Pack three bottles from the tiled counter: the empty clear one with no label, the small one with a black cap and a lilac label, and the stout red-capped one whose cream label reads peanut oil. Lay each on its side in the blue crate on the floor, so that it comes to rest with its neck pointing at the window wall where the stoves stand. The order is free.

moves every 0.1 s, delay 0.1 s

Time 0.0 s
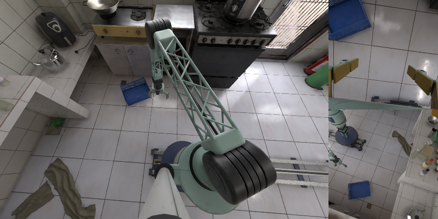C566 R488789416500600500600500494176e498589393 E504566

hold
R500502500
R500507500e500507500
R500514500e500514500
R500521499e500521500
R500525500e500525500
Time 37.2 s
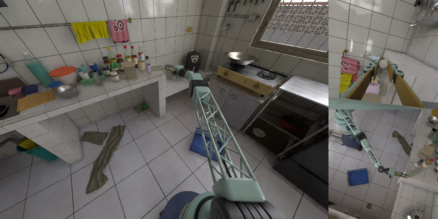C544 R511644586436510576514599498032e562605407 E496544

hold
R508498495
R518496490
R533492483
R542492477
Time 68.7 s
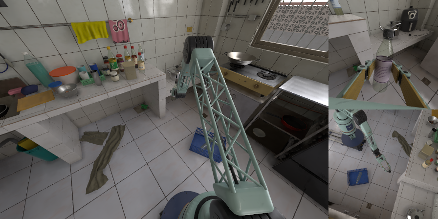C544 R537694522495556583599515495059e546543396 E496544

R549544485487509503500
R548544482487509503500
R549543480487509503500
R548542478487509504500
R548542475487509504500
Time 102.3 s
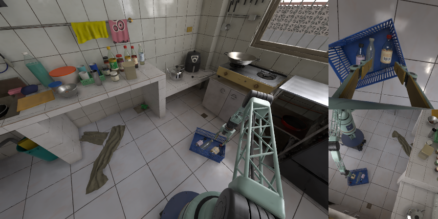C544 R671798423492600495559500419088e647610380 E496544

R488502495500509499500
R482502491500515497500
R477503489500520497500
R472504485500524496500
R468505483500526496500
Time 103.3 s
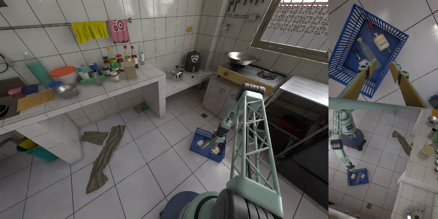C544 R646802410501600502487502401055e635602387 E496544

R475505487502521500500
R480503491501516501500
R485502494501511501500
R492501497501506501500
hold
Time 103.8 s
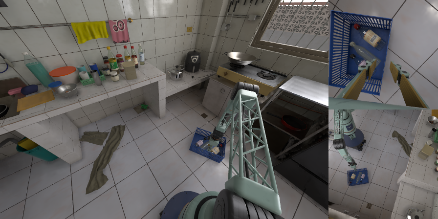C544 R635804404504600506458507410055e628602391 E496544

R500500500
hold
R500502500
R500510500
R499521499
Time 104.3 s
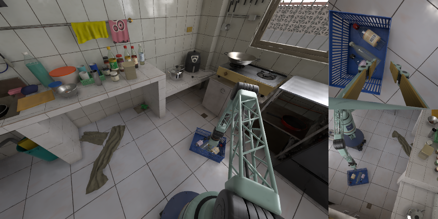C544 R635805404503600506457506410055e628603391 E496544

R499532499
R500537500
R500535500
R499529499501500500483
R499521500
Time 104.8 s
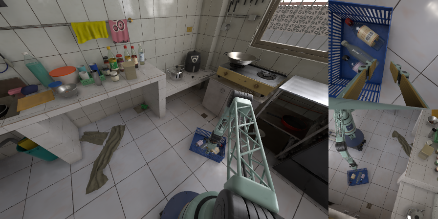C544 R634822404502600505457506410055e628620390 E496544

R500516500
R500508500
hold
R500499500
R500500500500500500462
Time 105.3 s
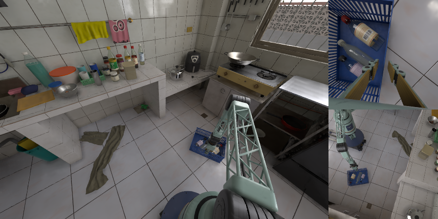C544 R634826404502600506457506410038e628624390 E496544

hold
hold
hold
hold
hold
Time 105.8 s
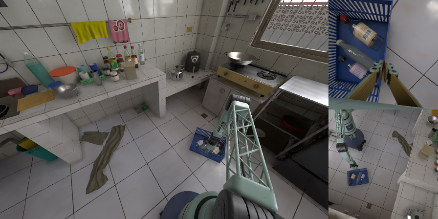C544 R634826404502600505457505410004e628625390 E496544

hold
R500500500502500499500
hold
hold
R503500504
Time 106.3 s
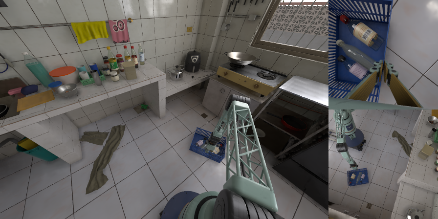C544 R634826404502600505457505410004e628625390 E496544

R505500508
R507500512
R507500515
R509500518
R510500522
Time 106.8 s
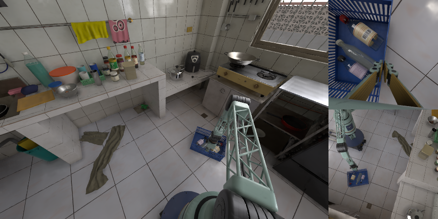C544 R637826408502600504457504410004e628625389 E496544

R512500525
R515500527
R515500528
R514500531
R514500533
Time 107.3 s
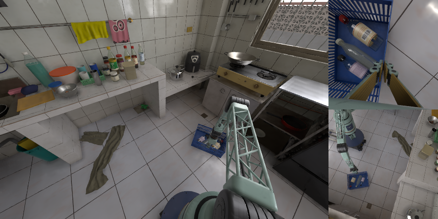C544 R644826423502600503457503410004e628629389 E496544

R515500533
R515500532
R515500532
R515500532
R516501532
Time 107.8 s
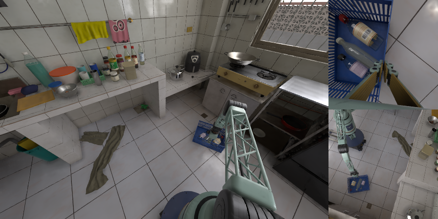C544 R651826438501600503457503410004e627635388 E496544

R516501531
R516501530
R514501528
R513501526
R511501523
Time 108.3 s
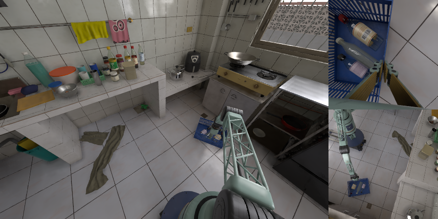C544 R659826454501600503457503410004e625651384 E496544

R510501520
R509501517
R507501515
R506501512
R505501510
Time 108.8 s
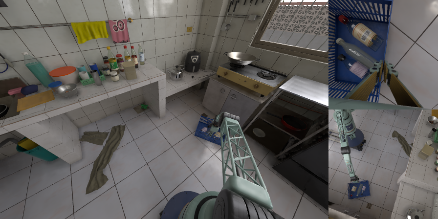C544 R663826462501600504457504410004e624660381 E496544

hold
hold
hold
hold
R500501501501500499539
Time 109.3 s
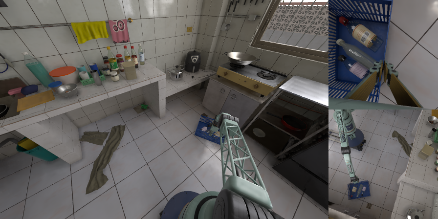C544 R664826463502600505457505410004e623663380 E496544

hold
R500501501502500499500
hold
hold
hold
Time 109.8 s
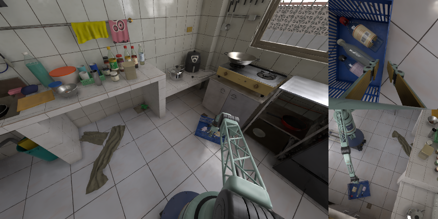C544 R664826464503600506457507410044e624662381 E496544

R500499500
R500491500
R500481500
R501468500
R501460500499500500540
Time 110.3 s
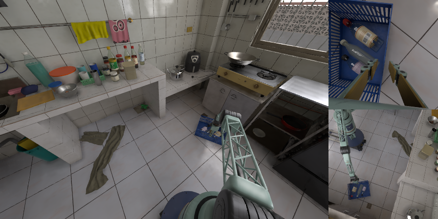C544 R664822464503600507457508410045e625655383 E496544

R500451500499500501540
R500446500498500501540
R500444500498500501540
R500444501498500501528
R500446500
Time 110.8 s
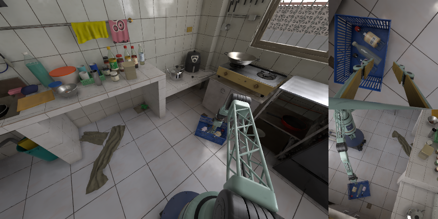C544 R664796464504600508457509410083e628623390 E496544

R501447501
R501454501
R500463500
R500479500
hold
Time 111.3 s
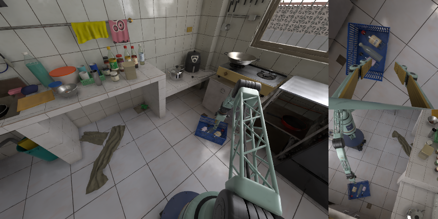C544 R664772464503600508457508410090e629597391 E496544

hold
hold
hold
hold
hold
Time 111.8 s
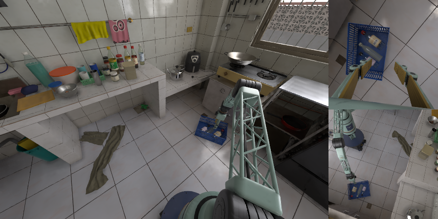C544 R664772464503600506457507410090e629597391 E496544

hold
hold
hold
hold
hold
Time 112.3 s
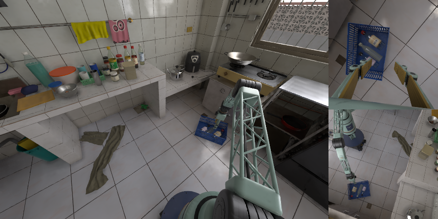C544 R664772464503600506457507410090e629597391 E496544

done
